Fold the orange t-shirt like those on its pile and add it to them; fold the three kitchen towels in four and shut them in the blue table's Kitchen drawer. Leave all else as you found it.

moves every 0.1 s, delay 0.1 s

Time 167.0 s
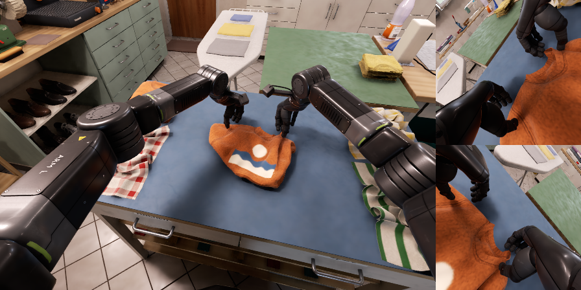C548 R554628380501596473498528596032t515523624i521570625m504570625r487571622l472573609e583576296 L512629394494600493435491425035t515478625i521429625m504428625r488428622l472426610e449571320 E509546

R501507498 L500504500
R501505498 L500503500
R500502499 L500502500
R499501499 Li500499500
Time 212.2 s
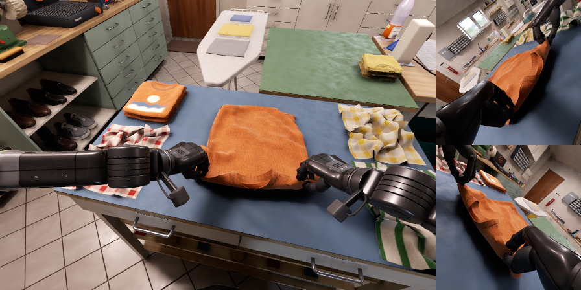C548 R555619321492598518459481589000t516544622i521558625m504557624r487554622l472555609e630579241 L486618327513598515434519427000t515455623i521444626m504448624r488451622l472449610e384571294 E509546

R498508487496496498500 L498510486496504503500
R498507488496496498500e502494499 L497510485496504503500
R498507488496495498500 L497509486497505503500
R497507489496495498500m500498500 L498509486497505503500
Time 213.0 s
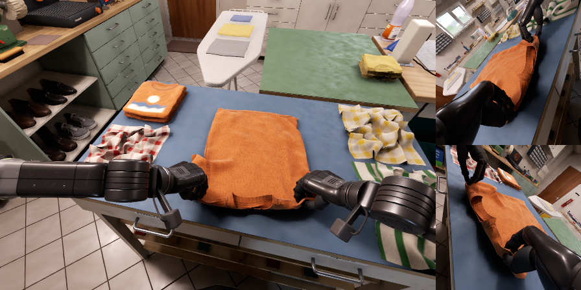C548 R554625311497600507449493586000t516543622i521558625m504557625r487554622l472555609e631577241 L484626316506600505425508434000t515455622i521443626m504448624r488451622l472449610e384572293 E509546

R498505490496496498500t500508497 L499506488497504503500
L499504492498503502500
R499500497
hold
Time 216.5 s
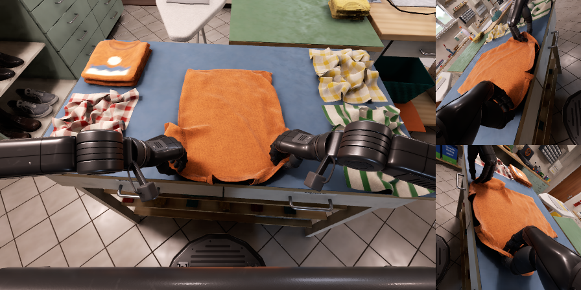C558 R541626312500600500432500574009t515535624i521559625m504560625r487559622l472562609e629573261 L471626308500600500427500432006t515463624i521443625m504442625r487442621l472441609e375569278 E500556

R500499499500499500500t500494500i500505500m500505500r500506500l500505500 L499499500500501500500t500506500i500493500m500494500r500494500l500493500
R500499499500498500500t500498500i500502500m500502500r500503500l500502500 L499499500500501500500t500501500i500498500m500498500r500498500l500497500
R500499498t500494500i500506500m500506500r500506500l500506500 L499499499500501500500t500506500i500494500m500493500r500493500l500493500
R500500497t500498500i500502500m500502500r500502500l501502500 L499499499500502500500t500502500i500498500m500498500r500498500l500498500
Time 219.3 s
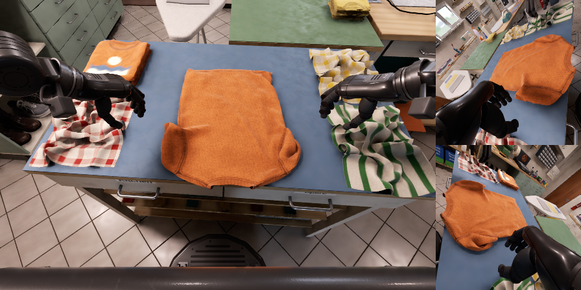C558 R572596331499600500429499571040t515519624i521574625m504574625r487575622l472577609e634557252 L443597332501600500428501430039t515480624i521426625m504426625r487425622l472424610e366552264 E500556

R502499500500500499500 L499499501
R500499499
hold
hold
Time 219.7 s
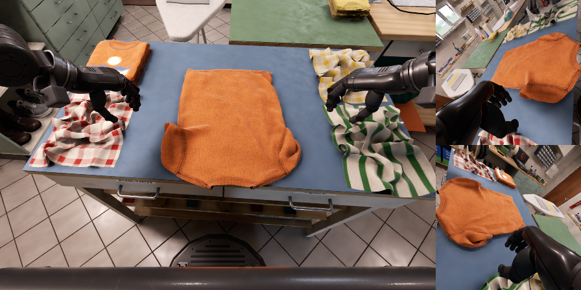C558 R574596332500600500430500571040t515519624i521574625m504574625r487575622l472577609e634557252 L442596333501600500429501430039t515480624i521426625m504426625r487425622l472424610e366552264 E500556

hold
L500499500
R500498500e500503501 Le500502501
Re500508502 L500498500e500506502
Re501513503 Le500511502
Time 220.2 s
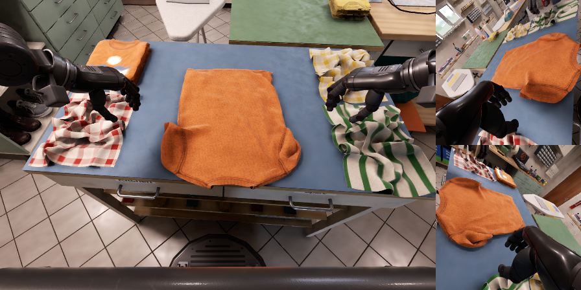C558 R574594331500600500430500571040t515519624i521574625m504574625r487575622l472577609e634556252 L442595332501600500429501430039t515480624i521426625m504426625r487425622l472424610e366551264 E500556

Re501515503 Le499514503
Re500517504 Le499517504
Re500519505 Le500517504
Re500519506 Le500516504
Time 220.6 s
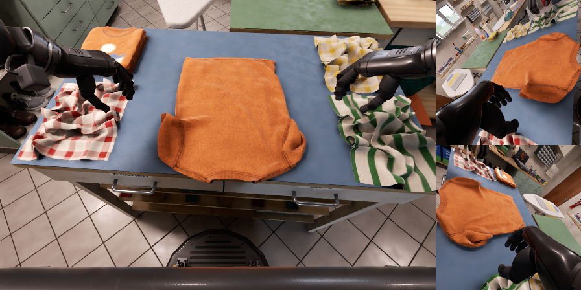C560 R574585328500600500430500571040t515519624i521574625m504574625r487575622l472577609e634554250 L442586329501600500429501430039t515480624i521426625m504426625r487425622l472424610e366548262 E500556

Re500519507 Le500517505
Re500518507 Le500517506
R499500500e500516506 L500500500e500514505
Re500512505 Le501510504
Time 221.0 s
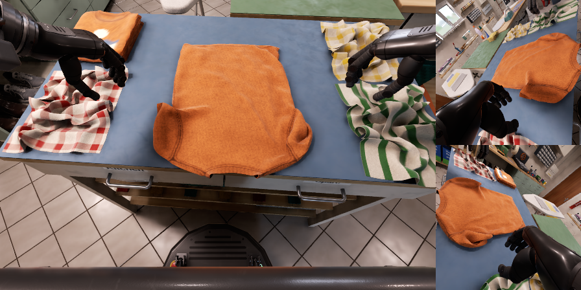C562 R574577324500600500430500571040t515519624i521574625m504574625r487575622l472577609e634552249 L442577325501600500429501430039t515480624i521426625m504426625r487425622l472424610e366546260 E500556

hold
hold
hold
hold
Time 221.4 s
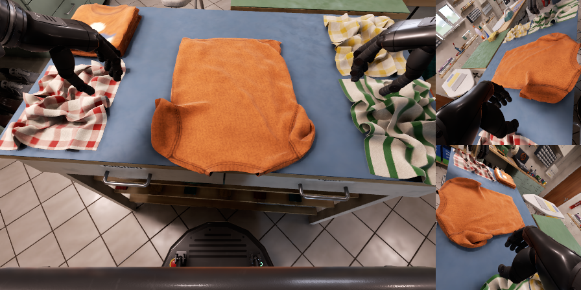C562 R573575324500600500430500571040t515519624i521574625m504574625r487575622l472577609e634552249 L442575324501600500429501430039t515480624i521426625m504426625r487425622l472424610e366545260 E500556

hold
R497500499500499500500m500501500 L500501502
R483500497500497500500 L502502515502503501500
R466501494500494500500t500499500i500501500r500501500 L503503529504506501500
R454502493500492500500 L505504539505508501500
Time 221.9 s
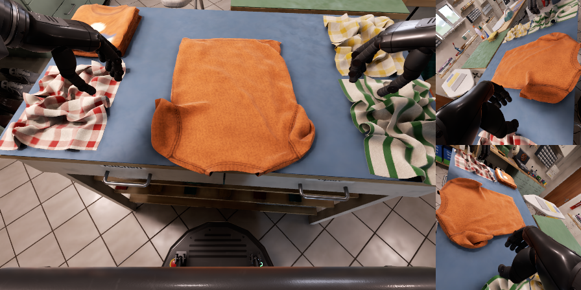C562 R570576323500600500428500569040t515519624i521574625m504575625r487575622l472577609e633554253 L443576328500600502427501432039t515480624i521426625m504426625r487425622l472424610e367546264 E500556

R452502493500491500500l500501500 L505505540505508501500
R454502493500491500500 L507505538505508501500
R455502492500491500500i500501500m500501500r500501500l500501500 L507504536506508501500
R455503492500492500500 L508505535506508501500
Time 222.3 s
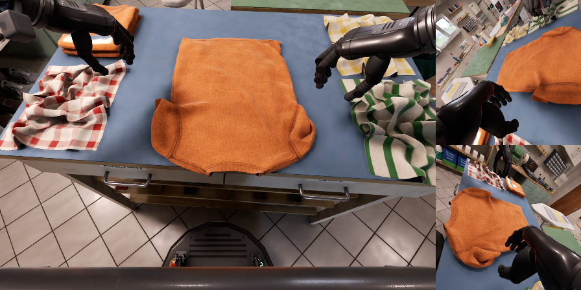C562 R552577320500600500420500560041t515519624i521575625m504575625r487575622l472578609e628558265 L445578343499600508420504440039t515480624i521426625m504426625r487425622l472424610e373547274 E500556

R455503493500492500500t500499500l500501500 L508504534506508501500
R455503493500491500500 L508505533505509501500
R456503493500491501500 L508505531506509501500e515502520
R456503494500491501500e474504534 L509505530506508501500
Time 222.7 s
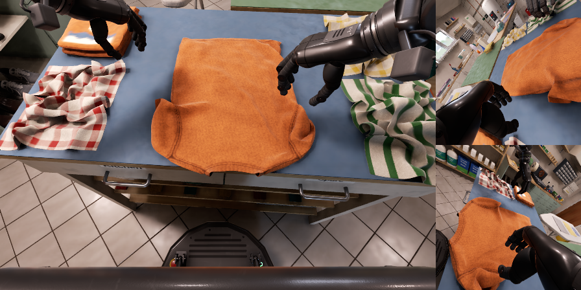C562 R534578318501600500414501550043t515518624i521576625m503576625r487576622l472578609e619561280 L448580357499599515413507450039t515480624i521426625m504426625r487425622l472424610e379549283 E500556

R457503494500492500500 L509505529506508501500
R456503494500492499500 L510504528505508500500
R455504495500491499500 L510505528504508499500
R453505495500491499500 L511505527504508499500
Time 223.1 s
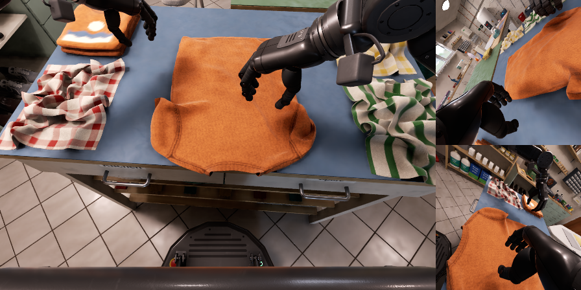C562 R517579315501600499409501540043t515518624i521576625m503576625r487576622l472578609e607561293 L452582369501598521408509461039t515480624i521426625m504426625r487425622l472424610e386550290 E500556

R452505495500491498500 L513505527504508499500
R451504495500491498500 L515505526504508500500
R451505495500491498500 L516506526504508500500
R452506496500491499500 L517505525504508500500
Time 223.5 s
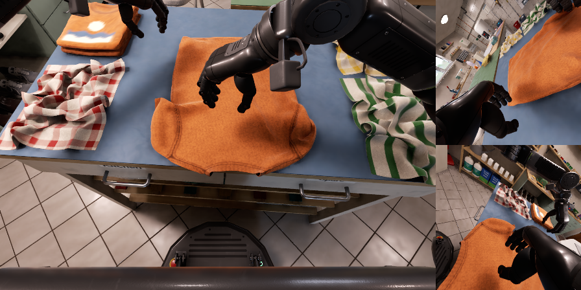C562 R498581314504600499404504529043t515518624i521576625m503576625r487576622l472578609e589561304 L457585380504597525405511472039t515480624i521426625m504426625r487425622l472424610e396553298 E500556

R453506496500491499500 L517505523504508499500e529502518
R456506496500491499500 L517506521504508499500
R458507496500490498500 L516506520504508499500
R463507497500491498500 L515507518504508500500
